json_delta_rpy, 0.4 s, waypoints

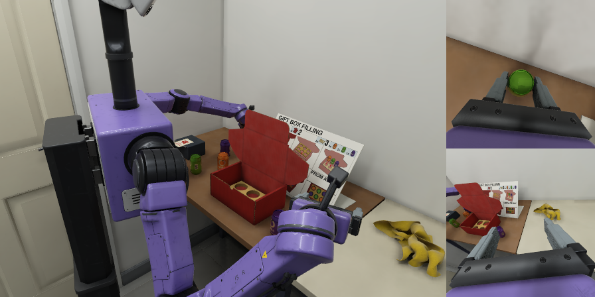R 360 -458 1192, 78 52 -34, 55 -83 1, 94. L 753 465 923, 58 26 -77, 41 -91 0, 52. Base. Camera -56 -817 1565, 39 81 -43, 90 -43 1

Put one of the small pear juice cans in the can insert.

{"right": {"position": {"x": 0.9, "y": 0.3, "z": -0.1}}, "left": {"position": {"x": 0.0, "y": -6.5, "z": 32.1}, "rotation": {"roll": 0.0, "pitch": -0.1, "yaw": 0.0}, "grip": 0.44}, "base": {"forward": -0.1, "left": 0.0, "turn_left": 0.0}}
